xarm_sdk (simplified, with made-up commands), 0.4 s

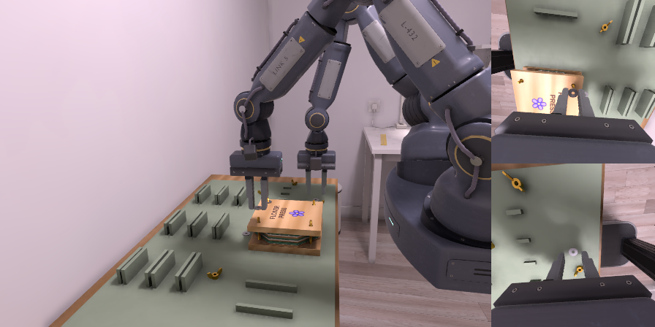R 350 -247 864, 0 0 -100, -100 -1 0, 32. L 466 57 939, 0 0 -100, 100 1 0, 19. Base. Camera 299 776 1252, 25 -93 -28, -97 -24 -5
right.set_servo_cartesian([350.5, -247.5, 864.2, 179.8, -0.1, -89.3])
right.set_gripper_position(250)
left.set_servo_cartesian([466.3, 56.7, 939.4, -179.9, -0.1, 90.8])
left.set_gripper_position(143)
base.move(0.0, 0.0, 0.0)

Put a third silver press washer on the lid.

right.set_servo_cartesian([350.1, -247.0, 851.4, 179.8, -0.1, -89.3])
left.set_servo_cartesian([467.2, 57.3, 928.9, -179.8, -0.1, 90.7])
left.set_gripper_position(1)
